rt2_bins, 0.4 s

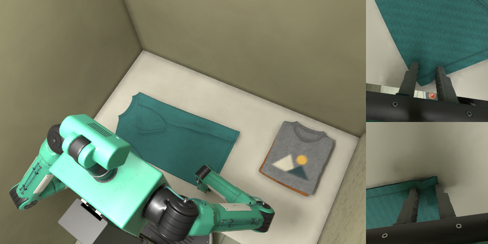R 332 -131 14, 0 0 -100, -100 -9 0, 28. L 142 348 17, 35 3 -94, 11 -99 1, 28. Base. Camera 6 -495 1792, 28 35 -89, 58 -80 -13

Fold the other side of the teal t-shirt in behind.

0 131 128 128 128 127 128 214 129 129 128 129 127 128 213 128 128 128
